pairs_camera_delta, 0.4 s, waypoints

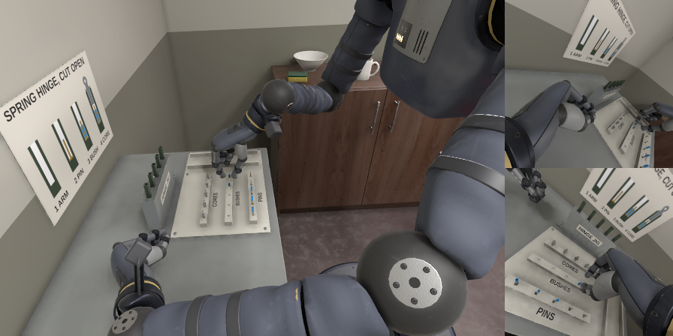R -58 13 758, -5 82 58, -100 -2 -7, 4, tips 15 33 125, 16 60 125, 6 44 74, -10 40 66, -21 39 59. L -170 127 577, 32 -24 91, 94 17 -29, 0, tips 14 -39 123, 22 -48 125, 4 -49 125, -12 -51 122, -28 -53 110. Base. Camera 499, -3 -81 -58

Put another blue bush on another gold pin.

R: position x=-1 y=+20 z=+15 rotation rx=+0.0 ry=-0.1 rz=+0.1 grip=-1 thumb thumb_x=+0 thumb_y=+1 thumb_z=+0 index index_x=+0 index_y=+1 index_z=+1 middle middle_x=+0 middle_y=+0 middle_z=+0 ring ring_x=+0 ring_y=+0 ring_z=-1 little little_x=+0 little_y=+0 little_z=+0 | L: position x=+0 y=+0 z=+0 thumb thumb_x=+1 thumb_y=-3 thumb_z=+0 index index_x=+1 index_y=-2 index_z=+0 middle middle_x=+0 middle_y=+0 middle_z=-1 ring ring_x=+0 ring_y=+0 ring_z=+0 little little_x=+0 little_y=+0 little_z=+0 | base forward=+0 left=+0 turn_left=+0.0
